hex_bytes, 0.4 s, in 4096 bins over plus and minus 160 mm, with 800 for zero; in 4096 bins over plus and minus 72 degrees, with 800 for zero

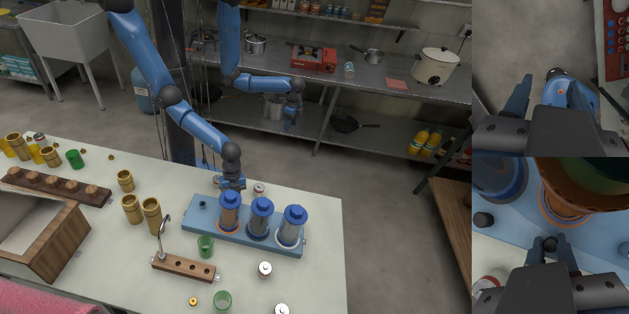R 41 867 609, 9 94 -33, -96 0 -28, 23. L 325 834 1077, 7 100 -6, -62 0 -79, 56. Base. Camera 925, 4 70 71, 100 -6 0

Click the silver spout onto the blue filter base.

8008008008008008009E5800800800800800800683800800800
